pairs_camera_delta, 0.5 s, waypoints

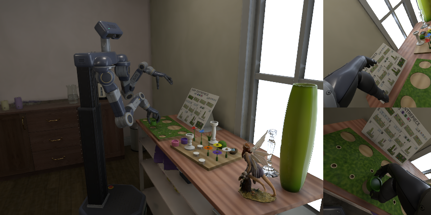R -66 112 1843, 2 97 25, 93 -10 34, 41, tips 15 18 124, 24 75 125, 6 74 125, -10 43 56, -22 41 51. L 24 -179 1897, 35 92 17, -91 30 27, 96, tips 15 12 123, 21 -106 124, 4 -106 125, -13 -107 122, -28 -104 102. Base. Camera 638, -2 -97 -25

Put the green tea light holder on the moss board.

R: position x=-3 y=+7 z=+4 rotation rx=+0.1 ry=-0.3 rz=+0.0 grip=-15 thumb thumb_x=+1 thumb_y=+13 thumb_z=-2 index index_x=-1 index_y=-8 index_z=-1 middle middle_x=+0 middle_y=-7 middle_z=-1 ring ring_x=-1 ring_y=+0 ring_z=+0 little little_x=+0 little_y=+0 little_z=+0 | L: position x=+0 y=+0 z=+0
